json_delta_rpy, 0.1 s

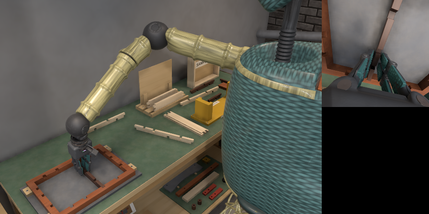R 710 249 40, 15 -4 -99, 26 97 0, 22. Base. Camera -78 879 876, 46 -73 -51, -85 -52 -2

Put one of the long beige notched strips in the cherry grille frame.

{"arm": {"position": {"x": -3.9, "y": -10.7, "z": 11.2}, "rotation": {"roll": 0.0, "pitch": 0.1, "yaw": 0.5}, "grip": 0.28}}
